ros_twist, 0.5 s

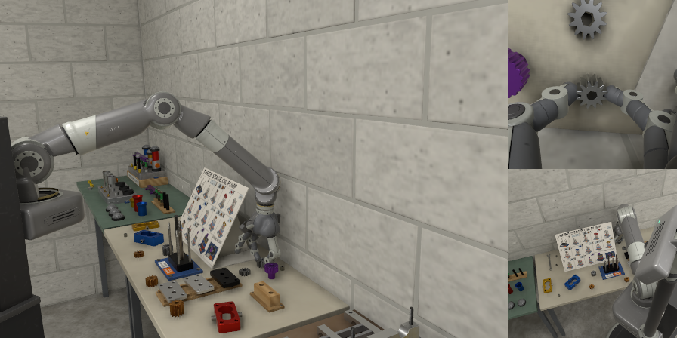R 560 -445 29, 5 11 -99, 40 91 12, 30, tips 0 -29 175, 30 102 173, 0 24 177, -30 103 173. Base. Camera -707 -1123 645, 86 47 -21, 48 -88 -3

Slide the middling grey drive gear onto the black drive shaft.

twist: {linear: {x: -0.031, y: -0.059, z: 0.111}, angular: {x: -0.02, y: 0.00, z: -0.42}}
gripper: {position: 0.015}
thumb: {thumb_x: 0.000, thumb_y: 0.000, thumb_z: 0.000}
index: {index_x: 0.000, index_y: -0.007, index_z: 0.004}
middle: {middle_x: 0.000, middle_y: 0.000, middle_z: 0.000}
ring: {ring_x: 0.000, ring_y: -0.009, ring_z: 0.003}
cmd_vel: {linear: {x: 0.000, y: 0.000}, angular: {z: 0.000}}
